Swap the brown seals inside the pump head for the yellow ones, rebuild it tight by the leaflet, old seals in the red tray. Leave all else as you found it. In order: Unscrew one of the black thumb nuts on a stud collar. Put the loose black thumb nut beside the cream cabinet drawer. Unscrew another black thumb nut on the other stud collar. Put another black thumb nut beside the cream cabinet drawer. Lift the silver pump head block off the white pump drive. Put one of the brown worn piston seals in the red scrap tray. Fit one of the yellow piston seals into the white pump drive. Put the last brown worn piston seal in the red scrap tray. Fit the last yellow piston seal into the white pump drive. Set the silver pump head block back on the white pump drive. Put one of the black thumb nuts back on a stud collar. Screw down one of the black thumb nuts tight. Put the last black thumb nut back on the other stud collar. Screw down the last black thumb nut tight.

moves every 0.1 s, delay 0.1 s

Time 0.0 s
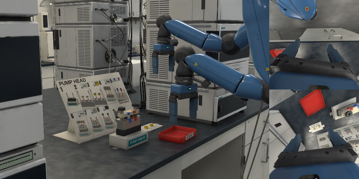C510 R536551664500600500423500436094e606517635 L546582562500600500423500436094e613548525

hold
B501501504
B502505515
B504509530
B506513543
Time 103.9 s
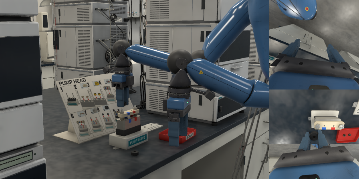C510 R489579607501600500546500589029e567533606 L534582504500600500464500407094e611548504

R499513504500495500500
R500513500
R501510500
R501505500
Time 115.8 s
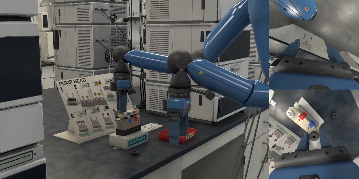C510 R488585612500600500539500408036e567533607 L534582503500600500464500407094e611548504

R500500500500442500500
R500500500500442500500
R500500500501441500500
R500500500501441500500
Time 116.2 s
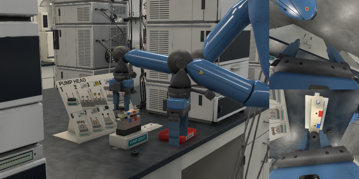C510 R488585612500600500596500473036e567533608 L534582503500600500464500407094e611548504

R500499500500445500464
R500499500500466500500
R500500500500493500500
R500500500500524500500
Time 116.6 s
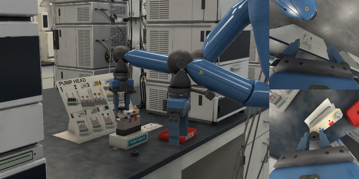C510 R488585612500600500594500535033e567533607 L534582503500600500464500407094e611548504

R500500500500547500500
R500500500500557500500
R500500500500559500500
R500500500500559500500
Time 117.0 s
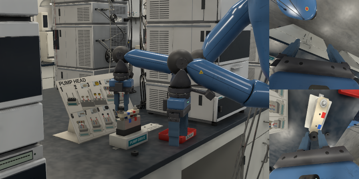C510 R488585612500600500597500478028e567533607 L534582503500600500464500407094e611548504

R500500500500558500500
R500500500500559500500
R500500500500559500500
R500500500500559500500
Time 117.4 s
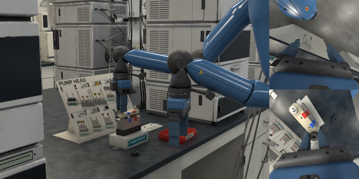C510 R488585612500600500533500406028e567532607 L534582503500600500464500407094e611548504

R500500500500559500500
R500500500500558500500
R500500500500558500500
R500500500500559500500
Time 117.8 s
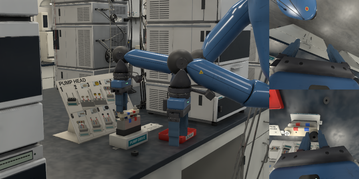C510 R488585612500600500457500410028e567532607 L534582503500600500464500407094e611548504

R500500500500559500500
R500500500500559500500
R500500500500559500500
R500500500500559500500
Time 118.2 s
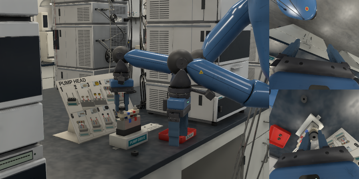C510 R488585612500600500401500489028e567532608 L534582503500600500464500407094e611548504

R500500500500559500500
R500500500500559500500
R500500500500558500500
R500500500500559500500
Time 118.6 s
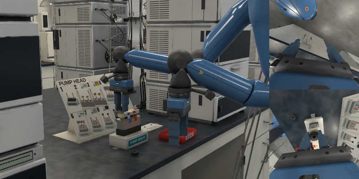C510 R488585612500600500429500570028e567532608 L534582503500600500464500407094e611548504

R500500500500555500500
R500500500500534500500
hold
R500500500500502500500
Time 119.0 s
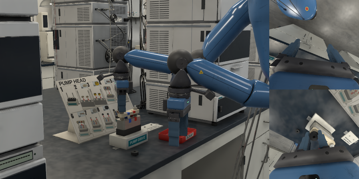C510 R488585612500600500485500599028e567533608 L534582503500600500464500407094e611548504

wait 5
R500501500
hold
hold
R500501500500500500510
R500501500500495500508
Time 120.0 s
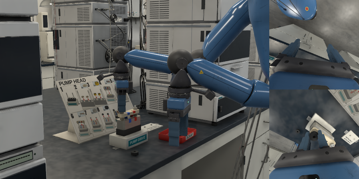C510 R488585612500600500485500599028e567532608 L534582503500600500464500407094e611548504

R500501500500475500500
R500501500500453500500
R500501500500443500500
R500500500500441500500
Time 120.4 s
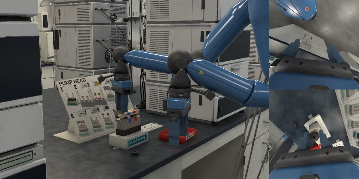C510 R488586612500600500441500581036e567533608 L534582503500600500464500407094e611548504

R500499500500441500500
R500499500500441500500
R501499500500441500500
R500500500500442500500
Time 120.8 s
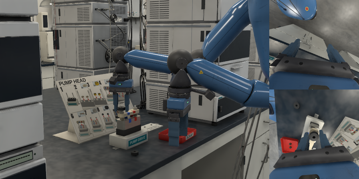C510 R488586612500600500400500504036e567532608 L534582503500600500464500407094e611548504

R500500500500442500500
R500500500500441500500
R500500500500441500500
R500500500500442500500
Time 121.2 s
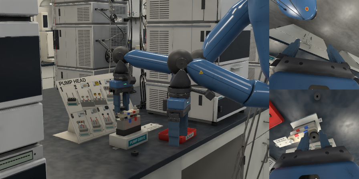C510 R488586612500600500427500432036e567533607 L534582503500600500464500407094e611548504

R500499500500441500500
R501499500500441500500
R501500500500441500500
R500500500500441500500
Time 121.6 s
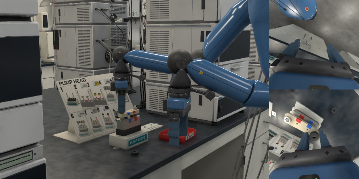C510 R488586612500600500518500402036e567533607 L534582503500600500464500407094e611548504

R500500500500442500500
R500499500500442500500
R500500500500441500500
R500500500500441500500
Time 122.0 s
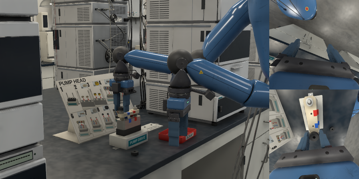C510 R488586612500600500588500452036e567533608 L534582503500600500464500407094e611548504

R500500500501441500500
R500499500501445500464
R500499499500467500500
R500500499500493500500
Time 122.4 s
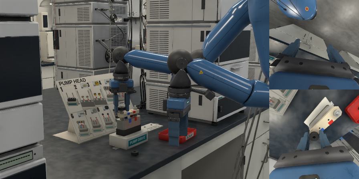C510 R488586612500600500595500532036e567532607 L534582503500600500464500407094e611548504

R500500500500523500500
R500500500500547501500
R500500500500557501500
R500500500500559500500
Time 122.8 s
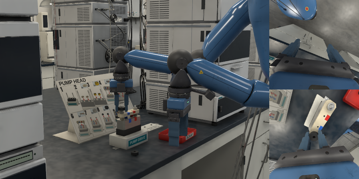C510 R488586612500600501599500489028e567533607 L534582503500600500464500407094e611548504

R500500500500559500500
R500500500500559501500
R500500500500559501500
R500500500500559501500
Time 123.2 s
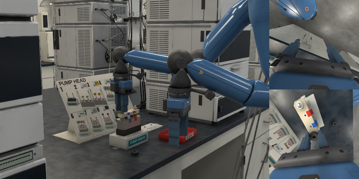C510 R488586612500600500553500415028e567532607 L534582504500600500464500407094e611548504

R500500500500558501500
R500500500500558501500
R500500500500559500500
R500500500500559500500
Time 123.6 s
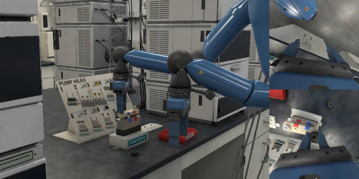C510 R488586612500600500467500405028e567533607 L534582503500600500464500407094e611548504

R500500500500559500500
R500500500500559500500
R500500499500559500500
R500500499500559500500
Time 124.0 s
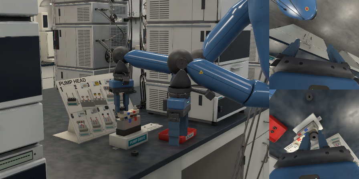C510 R488586612500600500410500456028e567532608 L534582503500600500464500407094e611548504

R500500499500559500500
R500500499500558500500
R500500500500559500500
R500500500500560500500
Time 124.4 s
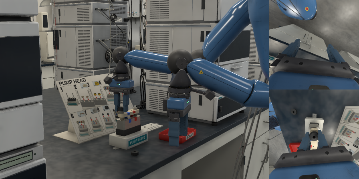C510 R488586612500600500414500552028e567533607 L534582504500600500464500407094e611548504

R500500500500560500500
R500500500500557500500
R501500500500536500500
R501500500500513500500
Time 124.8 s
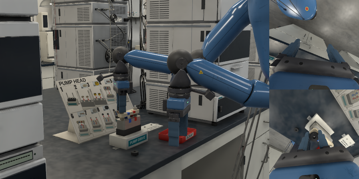C510 R487586612500600500474500597029e567533607 L534582503500600500464500407094e611548504

hold
hold
R501500500500501500510
R501500500500497500508
R501500500500477500500
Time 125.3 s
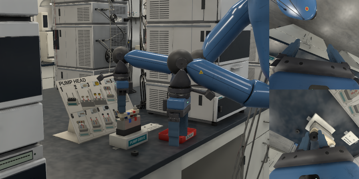C510 R488586612500600500484500599028e567533608 L534582503500600500464500407094e611548504

R500500500500454500500
R500499500500444500500
R500499500500446500464
R500500500500467500500
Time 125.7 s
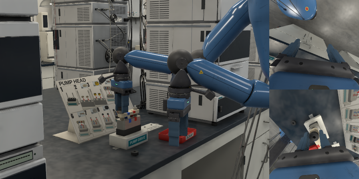C510 R488586612500600500432500574036e567533607 L534582503500600500464500407094e611548504

R500500499500492500500
R500500499500522500500
R500500499500547500500
R500500500500557500500
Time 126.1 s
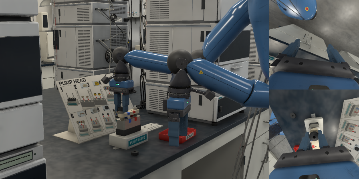C510 R488586612500600500423500563029e567533607 L534582504500600500464500407094e611548504

R501500500500555500500
R501500500500536500500
hold
hold
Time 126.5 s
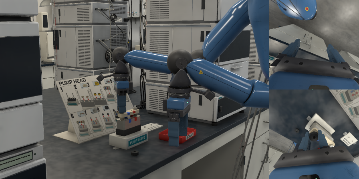C510 R488586612500600500482500598029e567533607 L534582504500600500464500407094e611548504

hold
R500500500500502500516
hold
hold
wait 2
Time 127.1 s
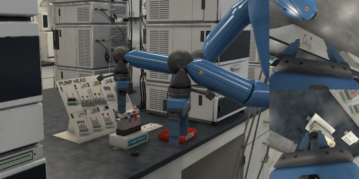C510 R488586612500600500484500599028e567533607 L534582503500600500464500407094e611548504

hold
hold
hold
R501488499500498500500
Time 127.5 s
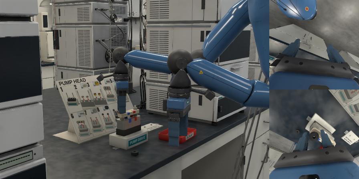C510 R488586612500600500485500599044e567533607 L534582503500600500464500407094e611548504

R502477497500494500504
R505479490500482500500
R509487483500468500500
R511494478500459500500
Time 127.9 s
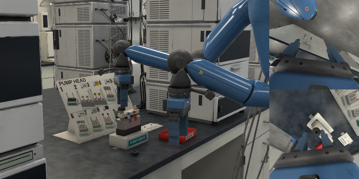C510 R489579610500600500472500596044e568533607 L534582504500600500464500407094e611548504

R511499476500454500500
R511504477500452499500
R510507479500451500500
R509512482500451500500
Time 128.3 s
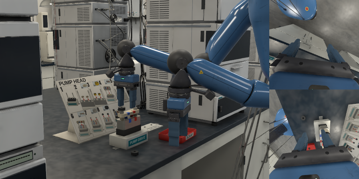C510 R494579599500600500413500549048e572536603 L534582503500600500464500407094e611548504

R507516485500452500500
R506520488500452500500
R505523490500452500500
R505525491500452499500
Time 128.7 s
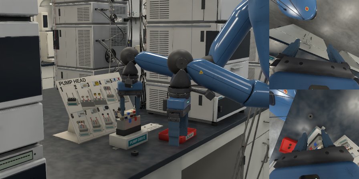C510 R497586593500600500403500477048e576538600 L534582503500600500464500407094e611548504

R505526491500451500500
R504526491500451500500
R504526492500451500500
R504525492500452500500
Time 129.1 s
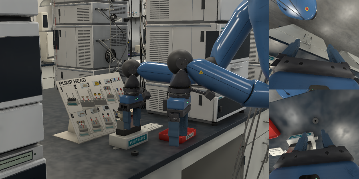C510 R499598589500600500444500417048e578540599 L534582503500600500464500407094e611548504

R505526492500452500500
R504526492500452500500
R504524492500454500500
R503519493500464500500
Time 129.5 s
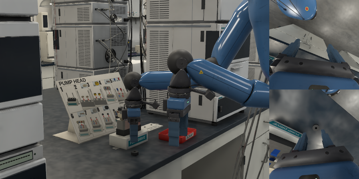C510 R501610585500600500514500401048e579540597 L534582503500600500464500407094e611548504

R502513496500475500500
R501506498500487501500
hold
R500500500500500500500
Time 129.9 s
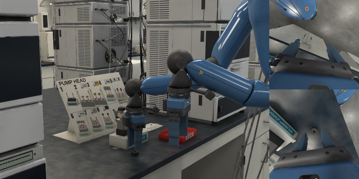C510 R501615584500600501544501410048e579540597 L534582503500600500464500407094e611548504

hold
hold
R500509500499500500500
R500518500
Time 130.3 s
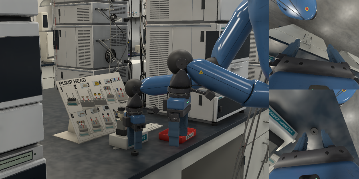C510 R501615584500600500544500410048e579540597 L534582503500600500464500407094e611548504

R500520500
R500517500
R501510500
hold
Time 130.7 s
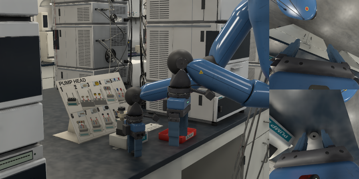C510 R501623584500600500544500410048e576538596 L534582503500600500464500407094e611548504

hold
R500500500500500500460
R500500500500500500460
R500500500500500500460
R500500500500500500460
